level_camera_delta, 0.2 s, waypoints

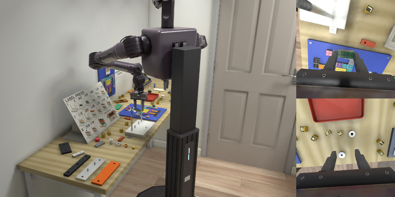R 153 655 2100, 0 100 0, 37 0 93, 47. L -58 686 1700, 0 100 0, -97 0 25, 41. Base. Camera 766, 0 34 94, 100 -1 0

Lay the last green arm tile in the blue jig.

R500500500 L522513516501509500492 B500500500
